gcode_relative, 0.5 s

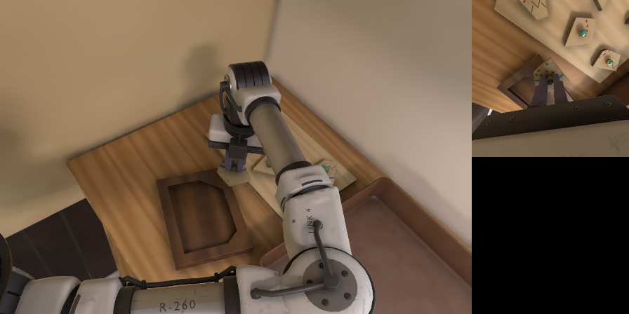R 706 78 886, 1 0 -100, 67 -75 0, 13. Base. Camera 323 -242 1530, 48 40 -78, 73 -68 10

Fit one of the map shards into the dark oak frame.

G91 G1 X-93.2 Y-38.3 Z-1.6 A-0.3 B0.0 C-50.4 S0.0
